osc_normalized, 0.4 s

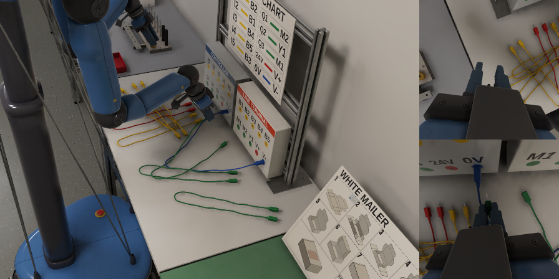R 499 -63 80, 42 6 -91, 14 -99 0, 11. L 424 367 176, 43 -26 -87, -52 -85 0, 26. Base. Camera -98 -1372 1182, 32 69 -65, 92 -38 5

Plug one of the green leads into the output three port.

[0.053, 0.544, 0.070, -0.011, 0.005, -0.168, 1.00, 0.000, 0.000, 0.000, 0.000, 0.000, 0.000, 0.44, 0.000, 0.000, 0.000]
